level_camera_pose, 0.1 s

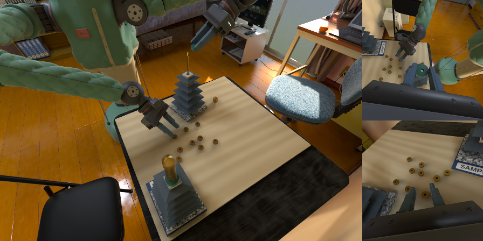R -49 516 381, 68 67 -30, -41 0 -91, 35. L 43 262 557, -72 67 -21, -27 0 96, 30. Camera 1319, -3 77 64, 100 4 0
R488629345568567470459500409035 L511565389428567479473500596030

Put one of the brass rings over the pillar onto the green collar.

R488633345 L507566388428567480473500596026
